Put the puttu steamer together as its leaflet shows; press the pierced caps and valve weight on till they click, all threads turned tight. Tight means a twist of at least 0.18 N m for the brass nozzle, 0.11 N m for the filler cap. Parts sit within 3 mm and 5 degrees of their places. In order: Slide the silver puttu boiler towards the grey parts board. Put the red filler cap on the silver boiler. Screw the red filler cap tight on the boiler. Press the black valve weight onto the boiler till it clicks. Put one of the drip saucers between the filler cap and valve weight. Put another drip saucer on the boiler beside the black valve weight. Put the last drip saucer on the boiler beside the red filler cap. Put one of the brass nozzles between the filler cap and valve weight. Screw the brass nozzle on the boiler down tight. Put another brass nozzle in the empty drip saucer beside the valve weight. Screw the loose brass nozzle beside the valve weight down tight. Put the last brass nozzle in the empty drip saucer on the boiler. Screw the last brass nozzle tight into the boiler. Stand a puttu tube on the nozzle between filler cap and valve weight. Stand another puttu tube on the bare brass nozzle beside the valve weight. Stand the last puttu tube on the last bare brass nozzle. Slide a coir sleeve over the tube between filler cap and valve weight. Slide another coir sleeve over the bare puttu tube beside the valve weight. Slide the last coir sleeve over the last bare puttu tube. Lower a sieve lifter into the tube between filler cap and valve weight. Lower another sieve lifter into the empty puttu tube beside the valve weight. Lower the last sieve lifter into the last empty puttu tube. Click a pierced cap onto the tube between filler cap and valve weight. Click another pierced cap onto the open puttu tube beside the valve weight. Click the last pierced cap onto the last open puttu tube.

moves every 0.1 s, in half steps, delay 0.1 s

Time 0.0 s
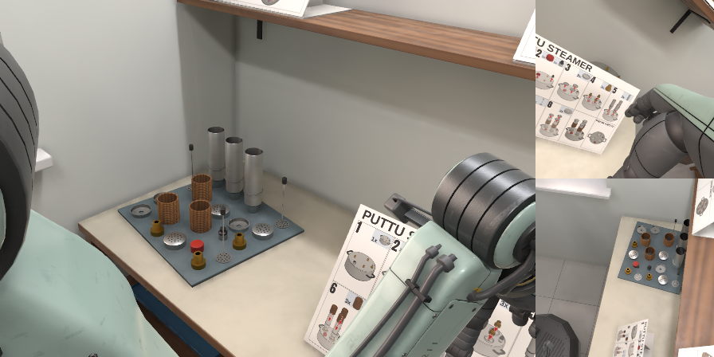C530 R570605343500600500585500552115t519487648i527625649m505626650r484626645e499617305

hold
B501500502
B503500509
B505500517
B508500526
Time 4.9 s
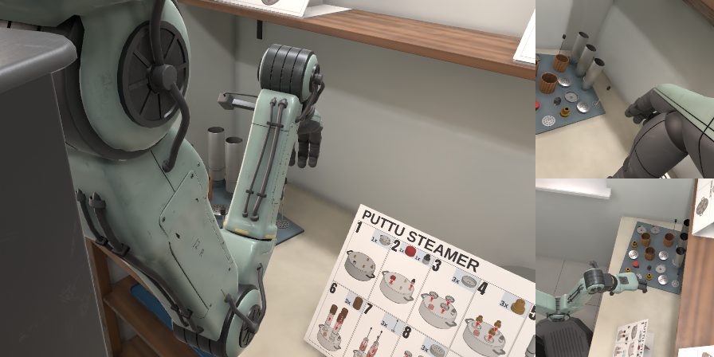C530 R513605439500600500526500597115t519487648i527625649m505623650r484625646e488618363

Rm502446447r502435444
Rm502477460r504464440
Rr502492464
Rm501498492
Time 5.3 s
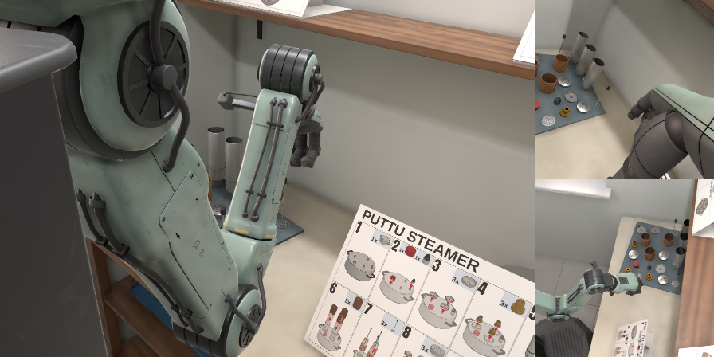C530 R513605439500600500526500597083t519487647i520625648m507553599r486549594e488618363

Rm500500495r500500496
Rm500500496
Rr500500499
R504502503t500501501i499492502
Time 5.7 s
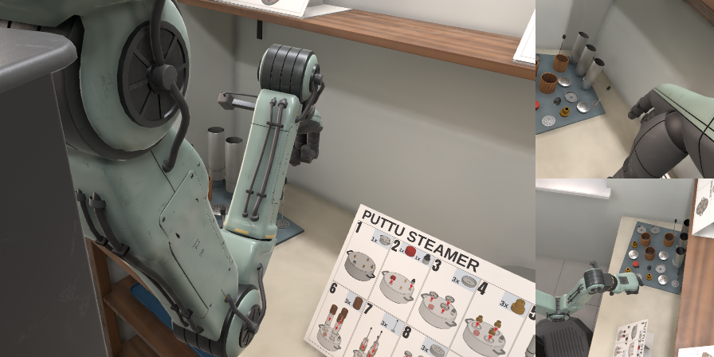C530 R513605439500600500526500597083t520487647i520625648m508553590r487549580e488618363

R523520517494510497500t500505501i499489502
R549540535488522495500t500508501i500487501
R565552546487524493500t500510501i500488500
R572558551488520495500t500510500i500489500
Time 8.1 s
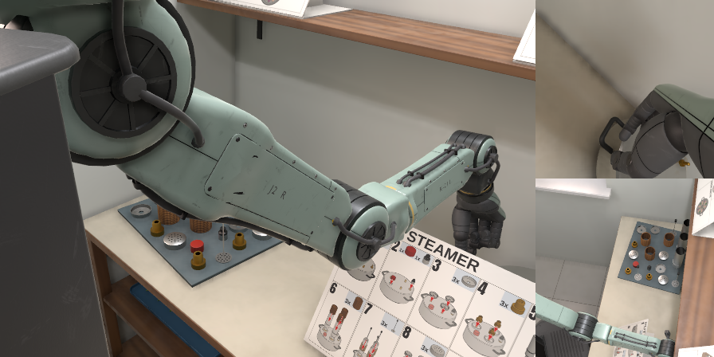C530 R610653439496594467569526567010t520536648i521576650m508553589r486549580e530590378

R498498501499500498500
hold
R500502500
R499524498
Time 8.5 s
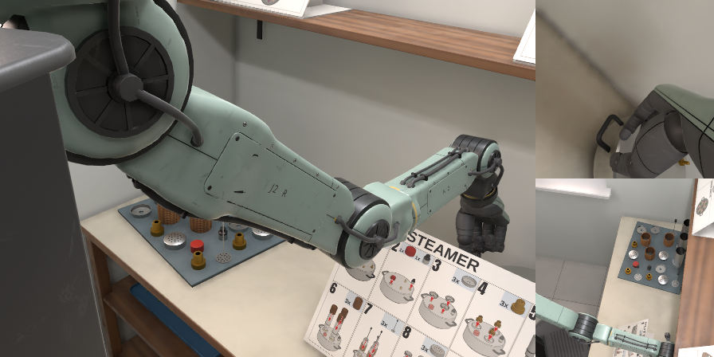C530 R611653439497594467569526567011t520534648i521577650m508553590r487549580e530589378

R496548497500502500500
R495556498
R497550499
R500540500
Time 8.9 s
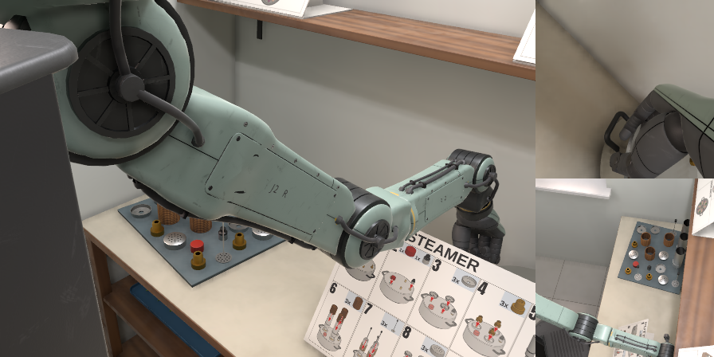C530 R610662439496594467570526567012t520534648i521577650m508553590r487549580e530589378

R500528500
R499514498
hold
hold
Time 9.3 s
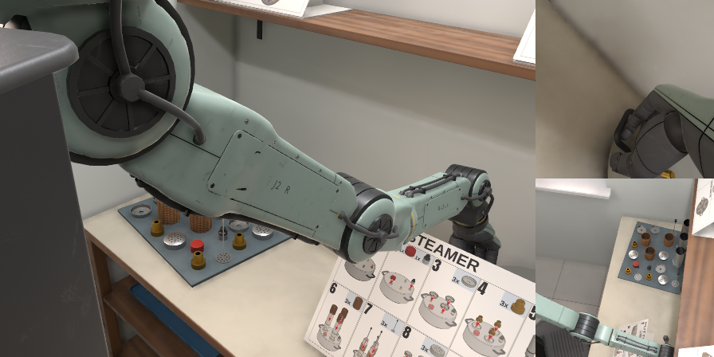C530 R610668438497594467570526567012t520534648i521577650m508553590r487549580e531588379

Ri500501500
hold
hold
R500500500500498500500t500503500i500497500
Rt500505500i500495500
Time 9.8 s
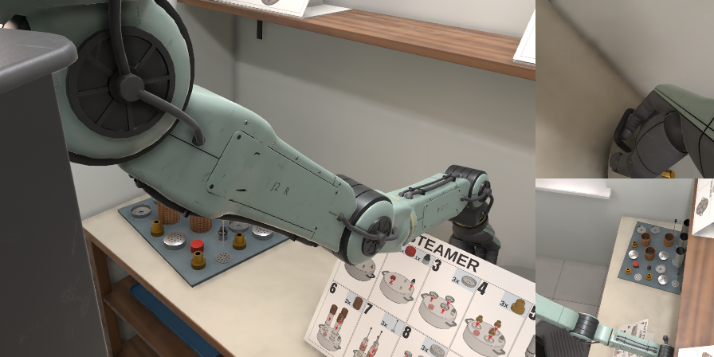C530 R610668438497594467570526567012t520534648i521577650m508553590r487549580e531588378

hold
Rt500504500i501495500
R498500501t500504500i501495500
Ri501495500
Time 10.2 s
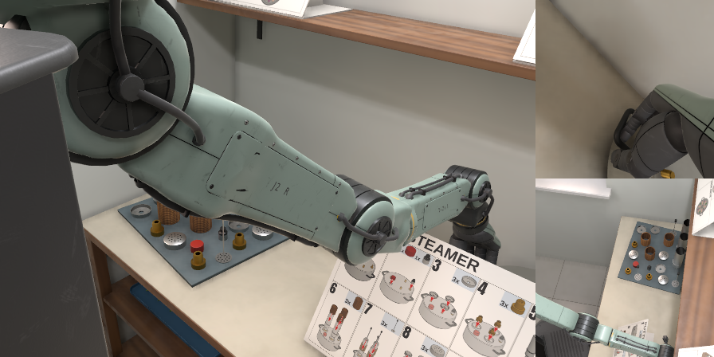C530 R610669438497594467569526567004t520540648i521573650m508553590r487549580e531589378

Rt499504500i500498499
R497500504500502500500t500502499i501494498
R492500514502504499500t501512496i503484495m500500497r500500498
R484500525501508497500t503523490i505473489m500500496r500500496
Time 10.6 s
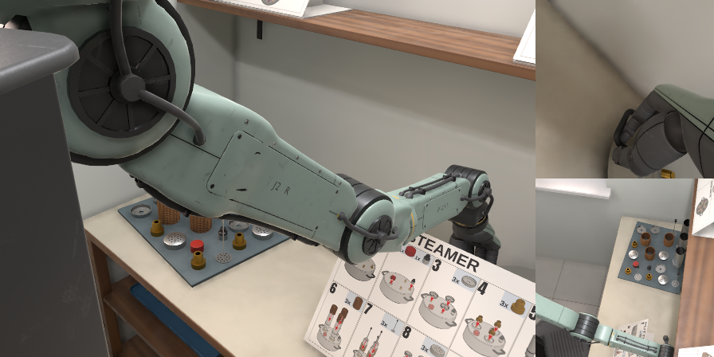C530 R610669439497595467570525566000t519543648i521570650m508553590r487549580e531588379

R474502540503518496500t505536483i508463481
R463502557506528494500m500500496r500500496
R454502565507530492500t506534484i507465482m500500496r500500497
R448504566505524493500t507531486i507467483m500500496r500500497
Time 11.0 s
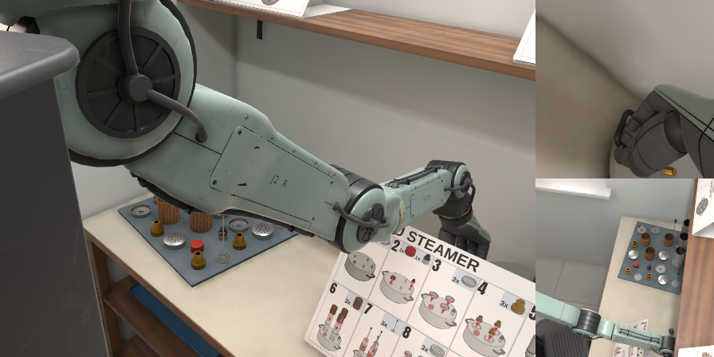C530 R606669447495596471582521554000t517545647i522568650m508553585r487549575e528587383

R444504563504502495500t507528488i506469485m500500496r500501497
R442504560502480499500t507526490i506471487m500500496r500501497
R440504556500476500500t506524490i505473488r500501497
R440504556500482500500t506523491i505474489m500500497r500501497
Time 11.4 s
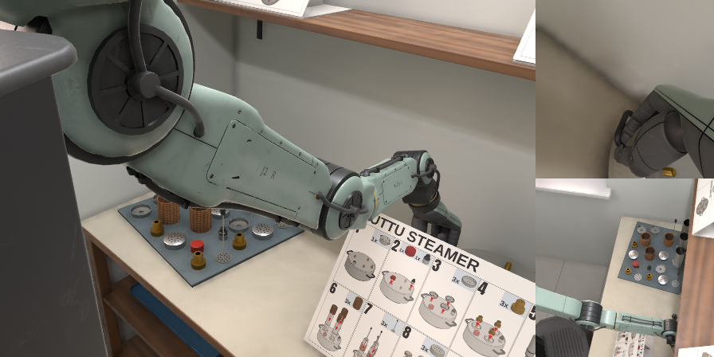C530 R595668459498596473581517556000t519545647i522568650m508553580r487550571e522587389

R438504557t505521492i505476490m500501497r500501497
R436504558503494501500t504520493r500501498
R435506557505494497500t504519493i504477490m500501498r500501499
R434508555506494494500t501519493
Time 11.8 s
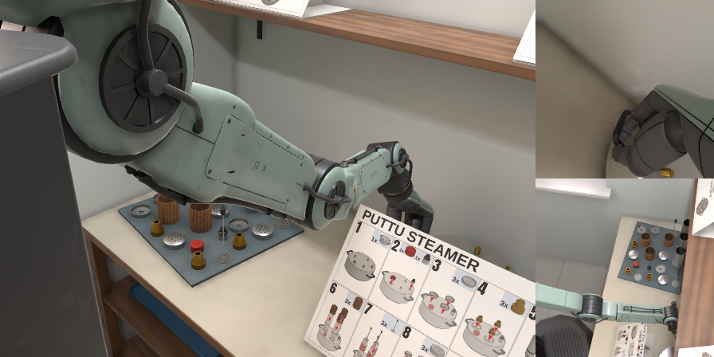C530 R583668470501597474578516560000t522545648i526568650m508554576r486551568e517586393

R435508552510494492500t501519493i500478491
R434508555512494493500t504521492i503476490
R436508554516496496500t506522492i505475489
R436510554518496499500t506521492
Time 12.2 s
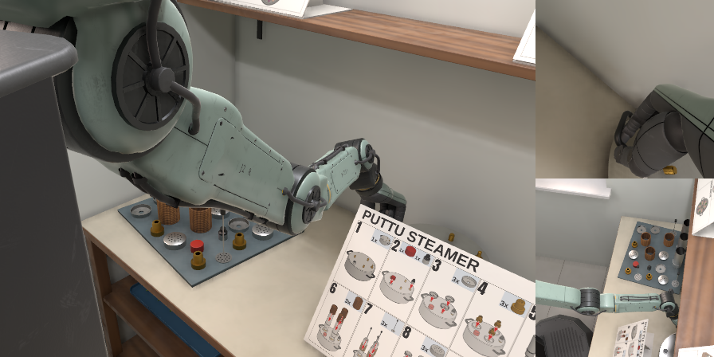C530 R573669479507598480577508563000t518546647i521569650m508554576r486551568e508590395

R435510552517496502500
R436510554513496502500t506520493
R437510556
R435510557
